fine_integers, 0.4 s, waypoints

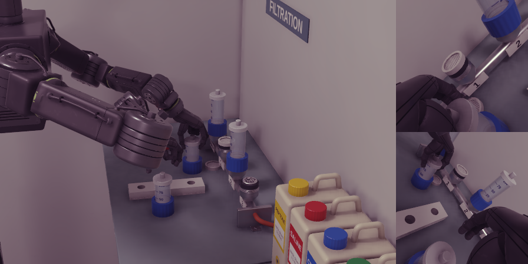R 388 -62 140, 0 0 -100, 92 38 0, 64, tips 12 1 105, 20 78 106, 6 77 105, -8 34 55, -18 33 49. L 510 157 83, 0 0 -100, -100 6 0, 35, tips 13 -14 104, 21 -61 105, 6 -62 105, -9 -34 51, -17 -33 46. Base. Camera 203 -1435 846, 18 90 -41, 98 -20 0
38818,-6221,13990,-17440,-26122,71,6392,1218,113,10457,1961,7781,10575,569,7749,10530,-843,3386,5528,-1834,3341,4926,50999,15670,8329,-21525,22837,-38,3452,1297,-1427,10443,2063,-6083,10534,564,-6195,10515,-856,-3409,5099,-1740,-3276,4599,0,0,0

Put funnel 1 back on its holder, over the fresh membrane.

38846,-6204,13980,-17440,-26121,70,6410,1222,106,10456,1958,7798,10573,564,7819,10530,-844,3386,5537,-1814,3344,4933,50985,15559,11248,-21539,22847,-14,2009,1493,-3625,9944,1902,-4988,10314,538,-5074,10207,-851,-3502,4798,-1784,-3384,4395,1,-2,1
